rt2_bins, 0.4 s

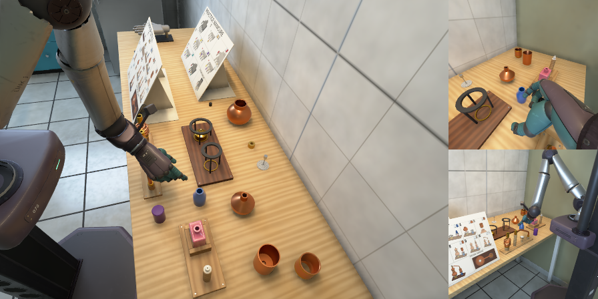R 440 157 104, 49 29 -82, 51 -86 0, 40, tips 15 9 124, 15 85 125, 6 44 75, -10 40 66, -21 39 60. Base. Camera 504 -300 724, 10 65 -75, 99 -7 8

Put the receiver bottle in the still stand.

0 146 86 117 126 129 136 147 128 128 128 128 128 128 128 128 128 128 128 128 128 128 128 128 128 128
